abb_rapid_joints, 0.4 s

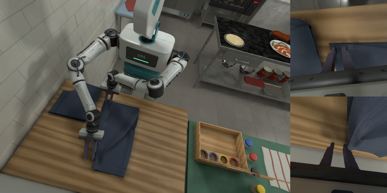R joints 85 20 -111 68 -130 37 -115, 722 -94 880, 69 15 -71, -21 98 0, 30. L joints 93 -15 -109 94 -103 68 -56, 326 -163 869, 20 -12 -97, -16 97 -16, 20. Torso joints 389. Base. Camera 808 140 1805, -56 -5 -83, -29 94 15
T_ROB_R: MoveAbsJ [84.7,19.6,-110.9,68.2,-130.2,37.2,-114.9], vmax, fine, tool0;
T_ROB_R: g_MoveTo 29.9;
T_ROB_L: MoveAbsJ [92.7,-14.8,-108.9,94.2,-102.9,67.7,-56.1], vmax, fine, tool0;
T_ROB_L: g_MoveTo 20.3;
Set_torso [389.0];
Set_base [0.0,0.0,0.0];

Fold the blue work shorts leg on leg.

T_ROB_R: MoveAbsJ [89.4,25.2,-110.4,76.7,-126.3,42.6,-115.2], vmax, fine, tool0;
T_ROB_L: MoveAbsJ [91.3,-15.5,-108.0,91.6,-103.9,65.0,-57.0], vmax, fine, tool0;
